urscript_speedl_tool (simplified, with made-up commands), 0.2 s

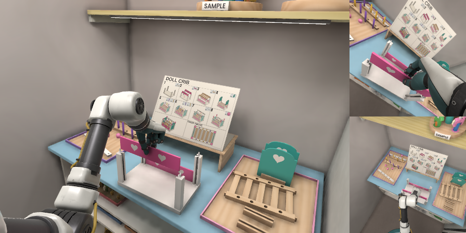R -77 396 625, 0 100 2, 47 -2 88, 1, tips 15 40 125, 24 56 125, 6 55 126, -10 42 56, -22 42 51. Base. Camera 601, 1 40 92, 100 -3 0

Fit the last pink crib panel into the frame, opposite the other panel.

speedl(in_tool([0.000, -0.003, 0.038, 0.01, -0.04, 0.02]), a=5)
rq_move(254)
set_thumb([0.000, 0.000, 0.000])
set_index([0.000, 0.000, 0.000])
set_middle([0.000, 0.000, 0.000])
set_ring([0.000, 0.000, 0.000])
set_little([0.000, 0.000, 0.000])
set_base([0.000, 0.000, 0.00])
